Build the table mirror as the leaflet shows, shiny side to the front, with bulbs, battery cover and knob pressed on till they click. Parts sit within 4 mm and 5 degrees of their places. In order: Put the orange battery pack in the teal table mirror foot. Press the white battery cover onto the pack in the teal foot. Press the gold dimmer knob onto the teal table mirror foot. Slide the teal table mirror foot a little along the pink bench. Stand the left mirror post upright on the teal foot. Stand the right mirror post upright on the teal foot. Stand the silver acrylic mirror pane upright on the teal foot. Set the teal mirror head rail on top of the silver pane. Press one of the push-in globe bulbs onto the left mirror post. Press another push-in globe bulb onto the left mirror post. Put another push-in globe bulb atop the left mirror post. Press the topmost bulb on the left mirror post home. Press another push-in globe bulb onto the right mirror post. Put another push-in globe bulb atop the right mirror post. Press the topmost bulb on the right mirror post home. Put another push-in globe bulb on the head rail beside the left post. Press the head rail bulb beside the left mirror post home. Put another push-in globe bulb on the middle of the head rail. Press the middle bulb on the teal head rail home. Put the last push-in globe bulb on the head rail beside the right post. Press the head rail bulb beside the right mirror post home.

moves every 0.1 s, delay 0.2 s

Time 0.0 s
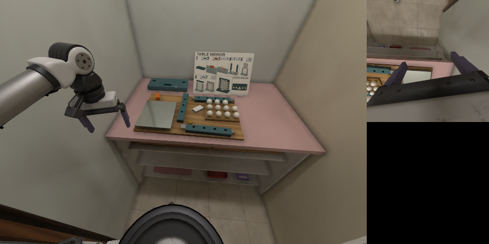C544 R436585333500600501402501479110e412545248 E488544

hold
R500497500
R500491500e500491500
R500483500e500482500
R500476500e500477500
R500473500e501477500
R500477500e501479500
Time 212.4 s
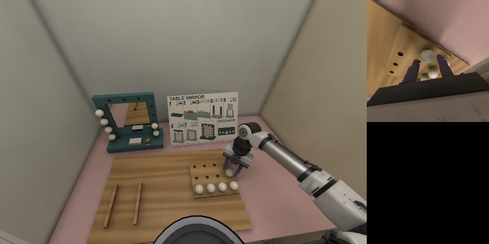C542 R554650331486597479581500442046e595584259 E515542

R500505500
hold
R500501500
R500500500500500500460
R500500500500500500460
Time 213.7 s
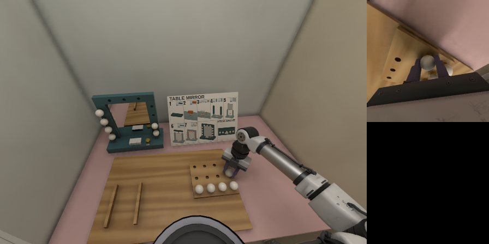C542 R554655331486597479581500442034e594587259 E515542

R491473516506499500500e500486508
R480476530511497500500
R471481540515496500500
R465485542518497501500
R461487540519498502500e495506520
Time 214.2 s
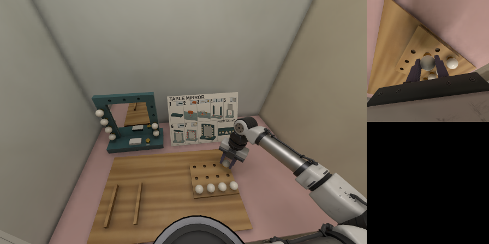C542 R548644340486599490583506444034e594583262 E515542

R458487538519498502500e496506518
R456487534519497502500e495509518
R455487530520497503500e493510518
R454486527520497503500
R454485524520497502500
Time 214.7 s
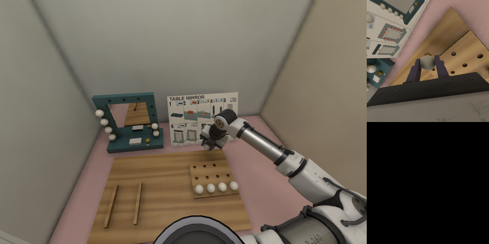C542 R526637360482596523585526455034e592586274 E515542

R454486521519497501500
R454487519519496501500
R455487516519496501500
R457486514519496500500
R458486513519497500500
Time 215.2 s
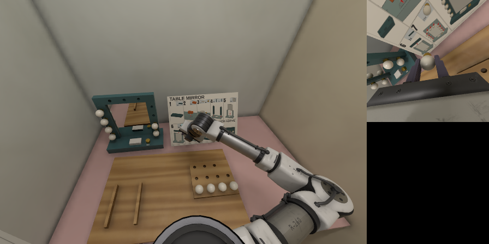C542 R503630371478583551586541471034e587592285 E515542

R458487512519497500500
R459488511520497500500
R461488509520498500500
R464488507519499500500
R467488506518500501500
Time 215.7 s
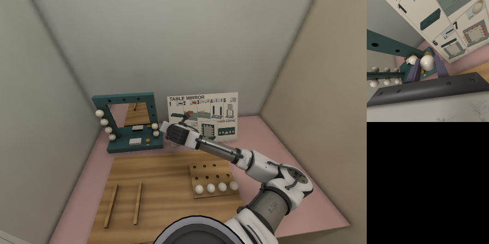C542 R478622378473558577587549495034e578600297 E515542

R470490505518501501500
R473492504517502501500
R480494503514503501500
R486497503510503501500
R493499504505502501500
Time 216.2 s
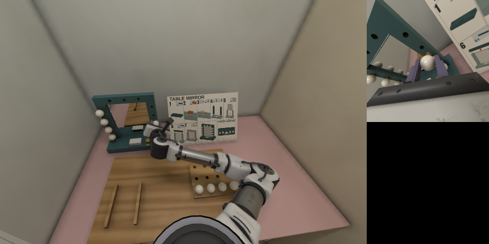C542 R461617380473530592586550509034e566611307 E515542

R497500503502501501500
R500500502
hold
hold
hold
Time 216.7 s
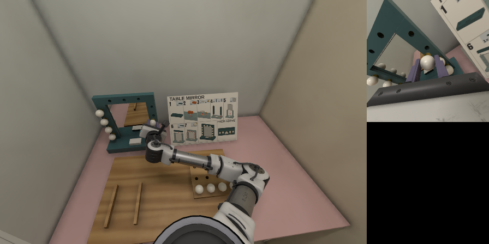C542 R458616382475523594586550510034e561616309 E515542

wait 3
R499500509500499499500
R499500517
R499500517500499500500
R499500512
R499499510
R499499509
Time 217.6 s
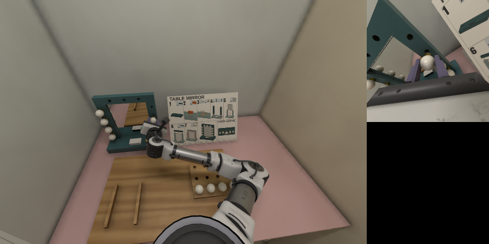C542 R458616387474523594586550511034e560614310 E515542

R499500506
hold
hold
R500500500
hold
